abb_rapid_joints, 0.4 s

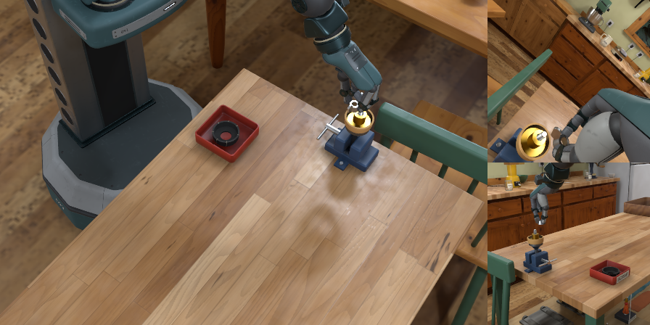R joints -8 33 68 42 0, 736 109 177, 0 0 -100, 99 13 0, 5, tips 15 34 123, 16 62 124, 6 45 63. Torso joints 490. Camera 1205 -592 1165, -42 38 -83, 65 76 2
MoveAbsJ [-7.9,33.0,68.2,41.8,0.3], vmax, fine, tool0;
g_MoveTo 4.9;
Set_thumb [15.5,33.5,123.3];
Set_index [16.0,61.8,124.4];
Set_middle [6.5,44.9,62.8];
Set_torso [490.2];

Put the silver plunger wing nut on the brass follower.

MoveAbsJ [-9.7,34.8,67.5,40.7,0.4], vmax, fine, tool0;
g_MoveTo 0.0;
Set_thumb [15.8,39.4,121.7];
Set_index [16.9,55.5,122.6];
Set_middle [6.5,44.9,62.7];
